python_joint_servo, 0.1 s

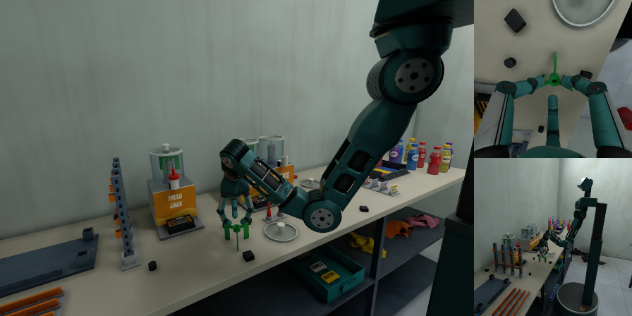R joints -48 18 112 -40 -109 -130, 391 241 89, 0 0 -100, -92 39 0, 34, tips 0 -25 152, 21 12 153, -22 13 153. Torso joints 634. Base. Camera -184 528 452, 86 -45 -24, -47 -88 -4
arm.servo_j([-0.830, 0.322, 1.955, -0.697, -1.907, -2.277])
arm.gripper.move(0.034)
arm.move_thumb(0.000, -0.025, 0.152)
arm.move_index(0.021, 0.012, 0.153)
arm.move_middle(-0.022, 0.013, 0.153)
torso.move(0.634)
base.move(0.000, 0.000, 0.000)

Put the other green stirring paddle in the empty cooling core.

arm.servo_j([-0.829, 0.317, 1.952, -0.694, -1.901, -2.273])
arm.move_thumb(0.000, -0.026, 0.152)
arm.move_index(0.022, 0.012, 0.153)
